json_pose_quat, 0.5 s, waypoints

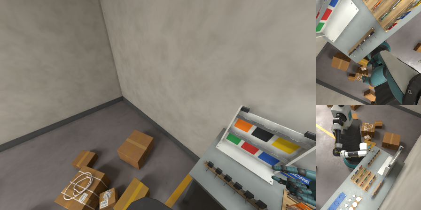R 398 -285 318, 20 89 -42, -14 -40 -91, 21, tips 15 21 124, 16 71 125, 6 44 74, -10 40 67, -21 39 60. Base. Camera 70 32 751, 72 35 -60, 43 -90 0
{"arm": {"position": [0.398, -0.285, 0.318], "rotation": [0.536, -0.836, 0.113, -0.045], "gripper": 0.021, "thumb": [0.015, 0.021, 0.124], "index": [0.016, 0.071, 0.125], "middle": [0.006, 0.044, 0.074], "ring": [-0.010, 0.040, 0.067], "little": [-0.021, 0.039, 0.060]}, "base": [0.000, 0.000, 0.000]}

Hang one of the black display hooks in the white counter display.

{"arm": {"position": [0.410, -0.299, 0.257], "rotation": [0.570, -0.710, 0.410, -0.059], "index": [0.016, 0.072, 0.125]}}
